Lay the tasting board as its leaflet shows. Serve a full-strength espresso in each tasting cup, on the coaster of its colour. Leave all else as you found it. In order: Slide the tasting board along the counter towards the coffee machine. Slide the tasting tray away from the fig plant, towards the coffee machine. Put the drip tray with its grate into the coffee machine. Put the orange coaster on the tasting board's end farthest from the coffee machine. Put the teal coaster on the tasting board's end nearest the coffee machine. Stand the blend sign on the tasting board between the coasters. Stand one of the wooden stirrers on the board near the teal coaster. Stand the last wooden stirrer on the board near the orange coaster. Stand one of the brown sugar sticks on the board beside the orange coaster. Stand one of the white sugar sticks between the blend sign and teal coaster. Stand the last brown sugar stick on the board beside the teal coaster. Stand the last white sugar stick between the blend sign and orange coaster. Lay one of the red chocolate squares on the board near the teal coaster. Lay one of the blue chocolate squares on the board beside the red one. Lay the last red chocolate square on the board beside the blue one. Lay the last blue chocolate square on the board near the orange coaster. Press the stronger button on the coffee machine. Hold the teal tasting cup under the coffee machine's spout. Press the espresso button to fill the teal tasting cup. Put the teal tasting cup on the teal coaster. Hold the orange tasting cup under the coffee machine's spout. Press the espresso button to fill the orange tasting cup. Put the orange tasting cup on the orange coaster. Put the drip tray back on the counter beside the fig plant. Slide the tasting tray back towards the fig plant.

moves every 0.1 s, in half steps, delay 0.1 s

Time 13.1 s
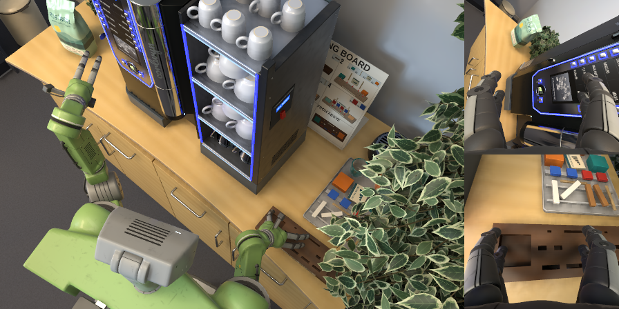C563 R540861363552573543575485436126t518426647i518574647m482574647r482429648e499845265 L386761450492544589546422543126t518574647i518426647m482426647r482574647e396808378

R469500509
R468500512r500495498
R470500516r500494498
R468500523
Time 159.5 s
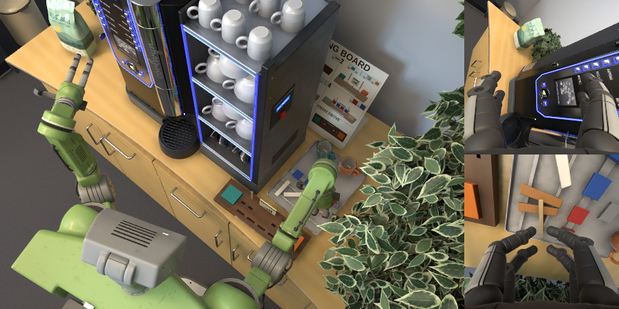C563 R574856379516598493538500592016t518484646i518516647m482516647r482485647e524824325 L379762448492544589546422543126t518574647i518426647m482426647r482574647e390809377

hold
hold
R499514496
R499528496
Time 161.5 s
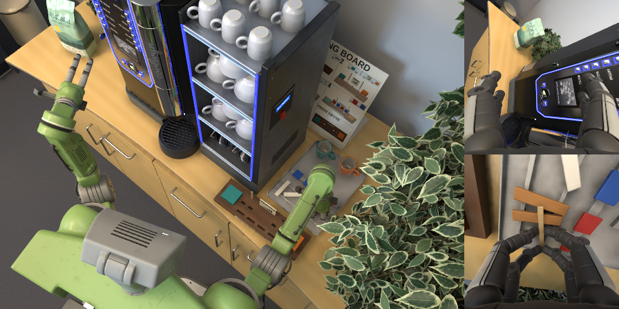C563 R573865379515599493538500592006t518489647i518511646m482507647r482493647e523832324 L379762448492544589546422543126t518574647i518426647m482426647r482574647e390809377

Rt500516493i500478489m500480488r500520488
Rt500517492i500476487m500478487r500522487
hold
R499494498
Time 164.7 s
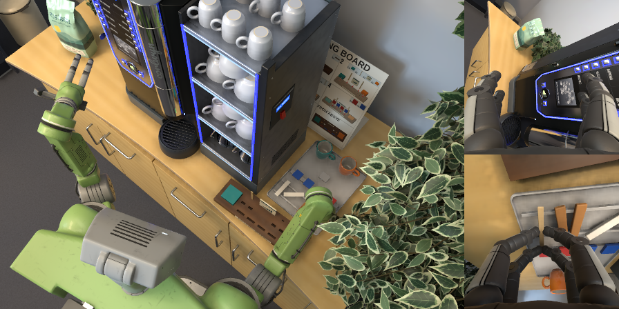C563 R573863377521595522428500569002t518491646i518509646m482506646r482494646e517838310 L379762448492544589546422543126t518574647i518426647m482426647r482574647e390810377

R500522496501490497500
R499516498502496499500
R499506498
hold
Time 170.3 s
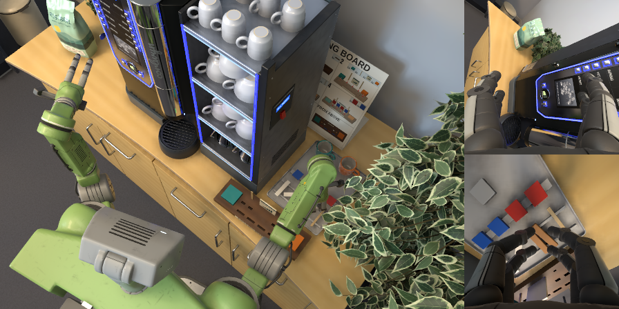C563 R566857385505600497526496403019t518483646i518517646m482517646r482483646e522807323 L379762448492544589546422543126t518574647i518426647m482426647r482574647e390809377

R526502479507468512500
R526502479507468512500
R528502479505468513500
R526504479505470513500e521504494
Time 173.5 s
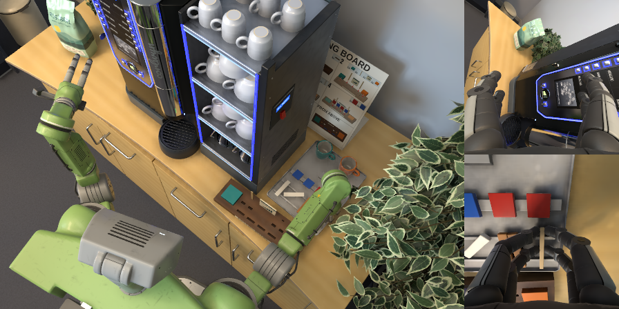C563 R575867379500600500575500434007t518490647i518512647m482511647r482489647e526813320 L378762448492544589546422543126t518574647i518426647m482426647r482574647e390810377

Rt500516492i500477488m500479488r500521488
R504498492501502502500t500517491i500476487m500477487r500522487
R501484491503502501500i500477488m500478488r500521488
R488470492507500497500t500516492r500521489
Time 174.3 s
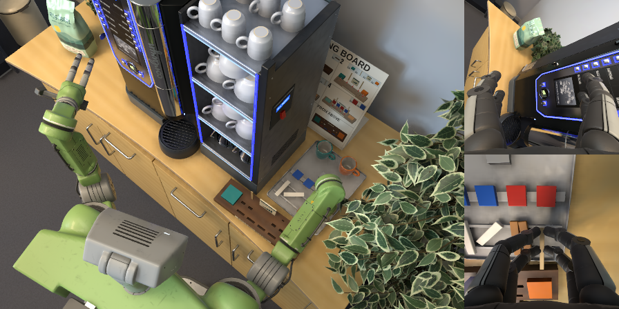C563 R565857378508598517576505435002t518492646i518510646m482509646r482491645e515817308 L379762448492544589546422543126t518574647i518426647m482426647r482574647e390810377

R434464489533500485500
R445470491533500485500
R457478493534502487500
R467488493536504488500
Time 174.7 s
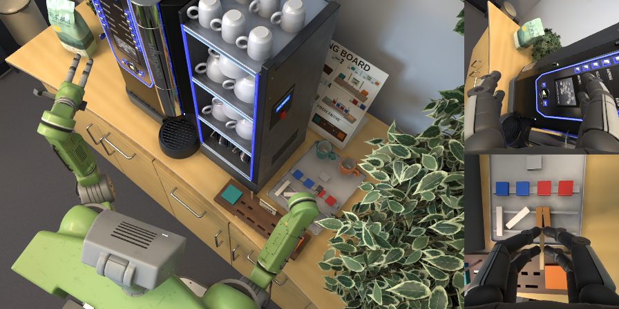C563 R553850377519590540577512437002t518492646i518510646m482509646r482491645e502826293 L379762448492544589546422543126t518574647i518426647m482426647r482574647e390810377

R478496493536504488500
R489500493536504489500
R496502495536506489500
R496504495536506489500
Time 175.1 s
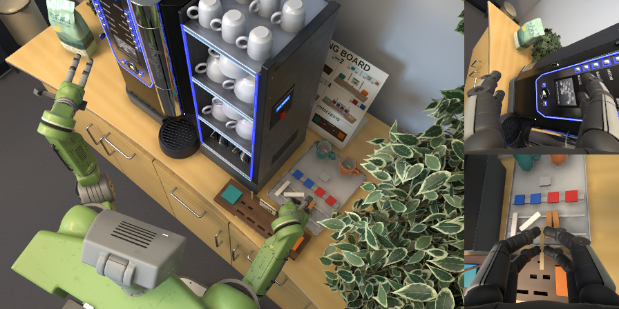C563 R550850377527576559576520439002t518492646i518510646m482509646r482491645e493835280 L379762448492544589546422543126t518574647i518426647m482426647r482574647e390810377

R493504494534506489500
R495504493531506491500
R495502493524504491500
R498500494517504494500
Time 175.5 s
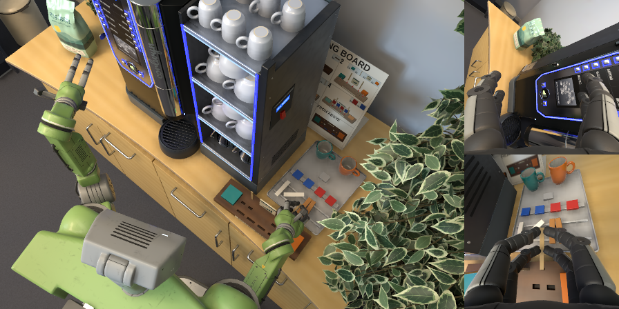C563 R549850376535558573576529441002t518492646i518510646m482509646r482491645e488848273 L379762448492544589546422543126t518574647i518426647m482426647r482574647e390810377

R497504493513504495500
R495504493513504495500
R494496489514504493500
R492492484517508489500
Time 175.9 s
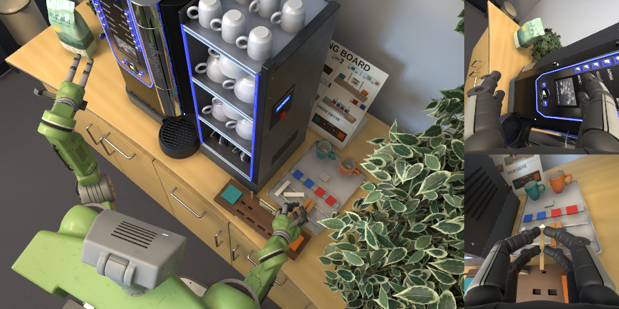C563 R548850375540549578575531442002t518492646i518510646m482509646r482491645e485855269 L379762448492544589546422543126t518574647i518426647m482426647r482574647e390810377

R489496481517510487500
R489502481513510489500
R493504486508506493500
hold
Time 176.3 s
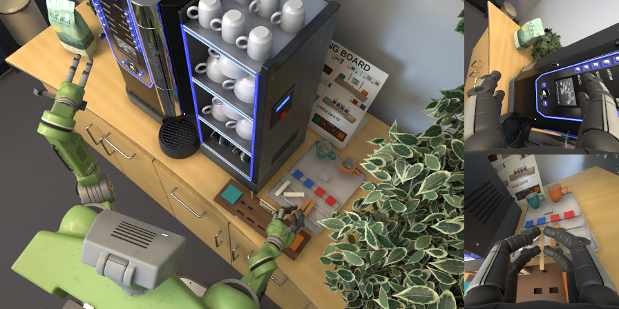C563 R546849372549536579574531440002t518492646i518510646m482509646r482491645e482854259 L379762448492544589546422543126t518574647i518426647m482426647r482574647e390810377

R499502498502502499500
hold
hold
hold
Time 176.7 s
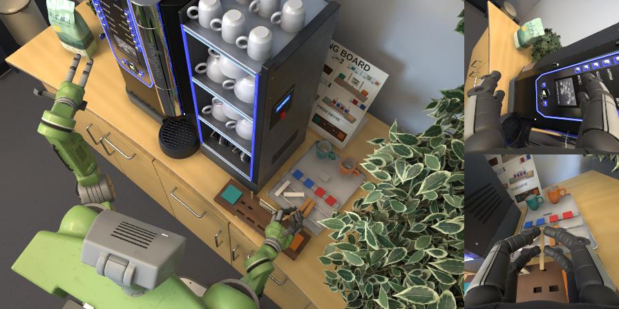C563 R546849372550536579573531440002t518492646i518510646m482509646r482491645e482854258 L379762448492544589546422543126t518574647i518426647m482426647r482574647e390810377

R499504498499498498500
R497508499499496496500
R499510498
R499510498
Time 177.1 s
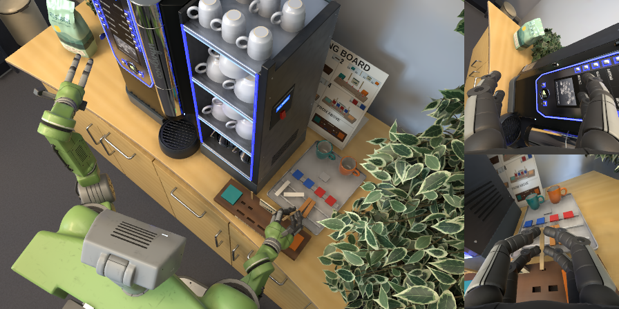C563 R546851372549535580575530441002t518492646i518510646m482509646r482491645e481854258 L379762448492544589546422543126t518574647i518426647m482426647r482574647e390810377

R499510498
R501510497
R506506498
R507502497501500497500
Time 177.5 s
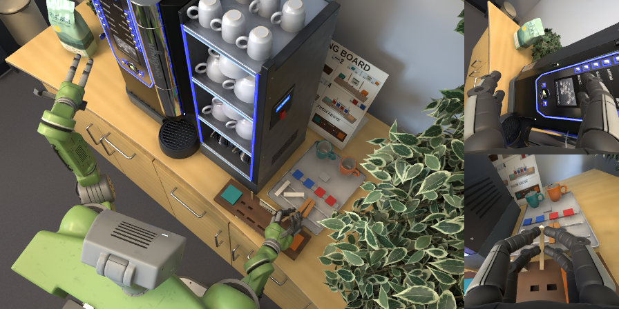C563 R546852372549535580575530441002t518492646i518510646m482509646r482491645e481854257 L379762448492544589546422543126t518574647i518426647m482426647r482574647e390810377

R501500497503502490500
R494500496503504484500
R490500495503504480500
R489498493505504479500
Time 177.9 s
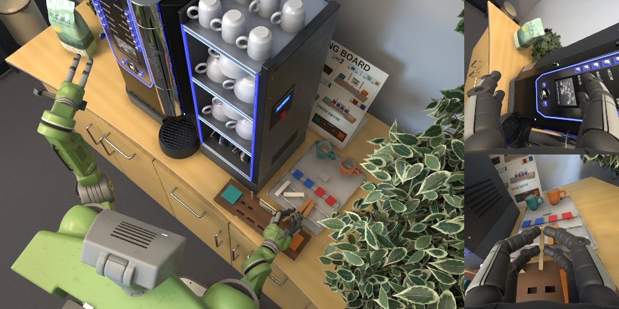C563 R545852372555527579577522440002t518492646i518510646m482509645r482490646e482853254 L379762448492544589546422543126t518574647i518426647m482426647r482574647e390810377

R489500493505504479500
R490500495505504479500i500477489r500523488
R488502496505502479500
R488502496504502477500
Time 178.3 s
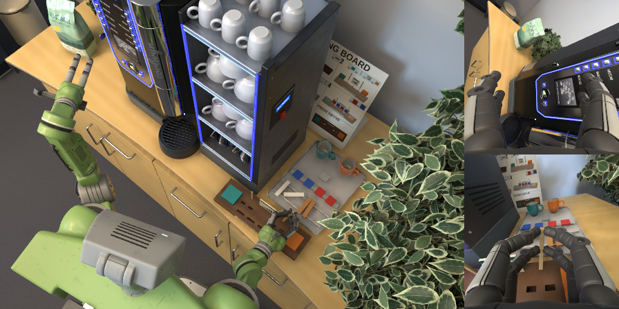C563 R543852371559517579578513438002t518492646i518511646m482509645r482491646e485852248 L379762448492544589546422543126t518574647i518426647m482426647r482574647e390810377

R485504495505502473500
R483504494507502467500
R485506495505502474500
R490508497504500483500
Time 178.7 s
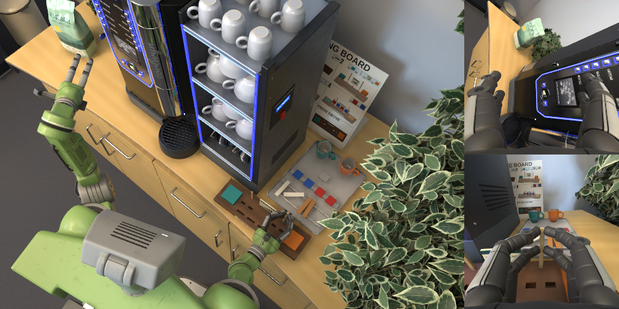C563 R539853370562502578578500438002t518492646i518510646m482509645r482491646e489852245 L379762448492544589546422543126t518574647i518426647m482426647r482574647e390810377

hold
hold
R499498498
hold
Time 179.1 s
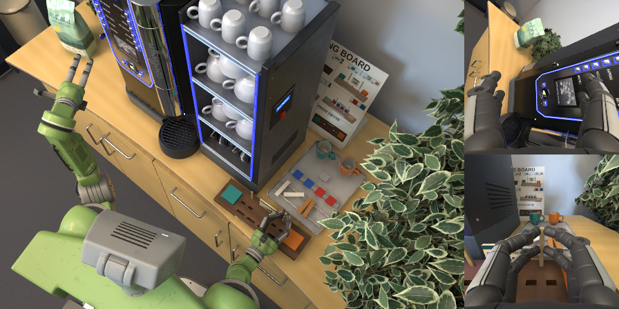C563 R539853370562499578578498438002t518492646i518510646m482509645r482491646e489852245 L379762448492544589546422543126t518574647i518426647m482426647r482574647e390810377

hold
Rt500512495i500483493m500483492r500517492
Rt500504499i500494498m500494498r500506498
Rt500499500i500501500m500501500r500499500
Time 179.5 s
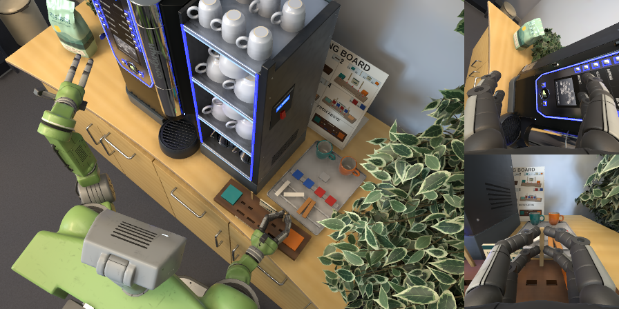C563 R539853370562499578578498438004t518491647i518511646m482510646r482490646e490852245 L379762448492544589546422543126t518574647i518426647m482426647r482574647e390810377

Rr500499500
Rt500499499i500501499m500501499r500499499
Rt500498499i500502499m500502499r500498499
Rt500493500i500506500m500506500r500494500
Rt500491501i500508501m500508501r500492501
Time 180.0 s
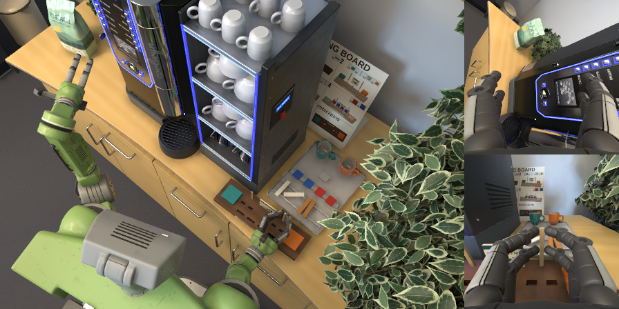C563 R539853370562499578578498438011t518487646i518514646m482513645r482487645e490852245 L379762448492544589546422543126t518574647i518426647m482426647r482574647e390810377

Ri500505501m500506501r500494501
Rt500497500
R500498496
R493488486
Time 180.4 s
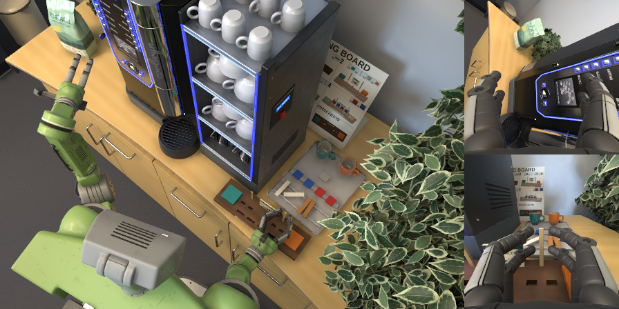C563 R539853370562499578578498438023t518481646i518519647m482519646r482481646e490852245 L379762448492544589546422543126t518574647i518426647m482426647r482574647e390810377

R482478475
R475472467
R474470465
R485480476
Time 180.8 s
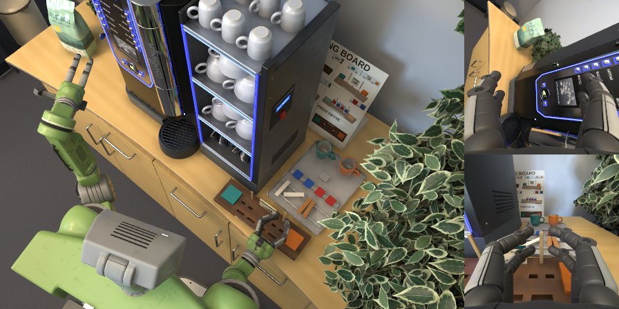C563 R534848364562499578578498438023t518481646i518519647m482519646r482481646e494849238 L379762448492544589546422543126t518574647i518426647m482426647r482574647e390810377

R495492491
hold
hold
hold
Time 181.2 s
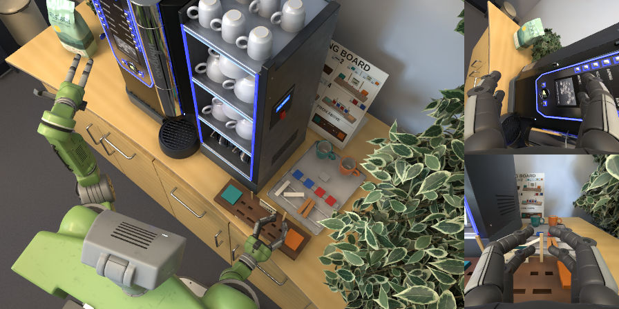C563 R533847363562499578578498438023t518481646i518519647m482519646r482481646e495848237 L379762448492544589546422543126t518574647i518426647m482426647r482574647e390810377

hold
Rt500497501i500503501m500504501r500497501
Rt500484504i500516504m500516504r500484504
Rt500465504i500535504m500535504r500465504
Rt500457501i500546500m500542501r500454500
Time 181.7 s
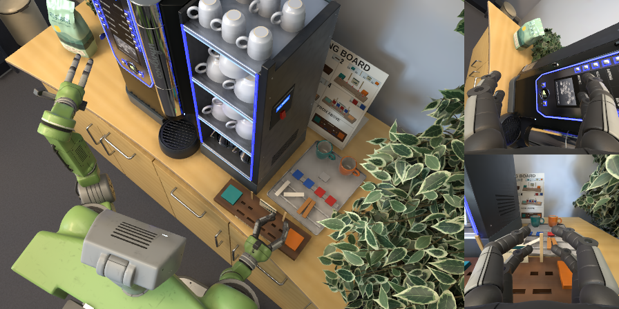C563 R533847363562499578578498438074t518454651i518544652m482543651r482456651e495848237 L379762448492544589546422543126t518574647i518426647m482426647r482574647e390810377

Rt500465496i500538495m500538496r500462496
Rt500480496i500522495
Rt500490497m500511497r500491497
hold
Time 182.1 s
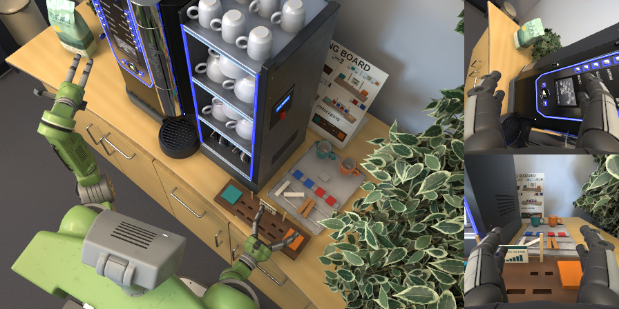C563 R533847363562499578578498438126t518426647i518574647m482573647r482427647e495848237 L379762448492544589546422543126t518574647i518426647m482426647r482574647e390810377

hold
R507498502493500505500t500511500i500495500m500494500r500505500
R513496506488500509500t500513500i500489500m500488500r500511500
R519492510483500513500t500511500i500489500m500489500r500511500
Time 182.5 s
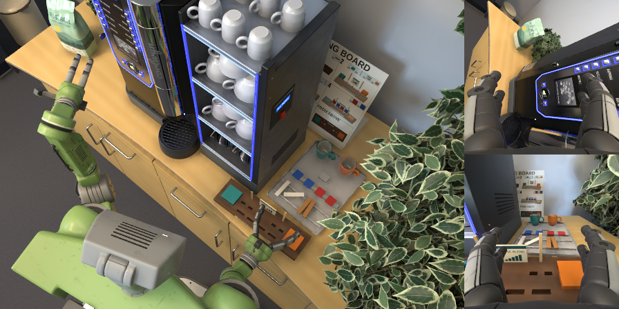C563 R534847364562505578578498438117t518435647i518568647m482567647r482433647e493848238 L379762448492544589546422543126t518574647i518426647m482426647r482574647e390810377

R524490512478500517500t500507499i500490499m500489499r500511499
R527486515475498518500t500506500i500490500m500489500r500511500
R528486517472498521500t500505500i500489500m500489500r500511500
R529488519470498522500t500506500i500489500m500488500r500512500
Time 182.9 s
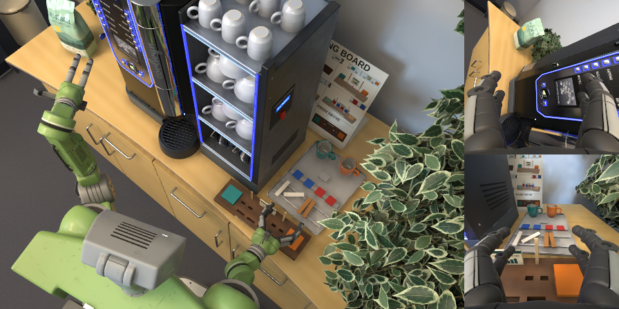C563 R540845367560526575579497438095t518443647i518554647m482553647r482447647e487851248 L379762448492544589546422543126t518574647i518426647m482426647r482574647e390810377

R529488521470496522500t500507500i500489499m500488497r500511497
R531490520470496522500t500508500i500489494m500488492r500512492
R530490518468498523500t500508500i500488488m500487485r500513486
R530494517468498523500t500508496i500488485m500489487r500512487
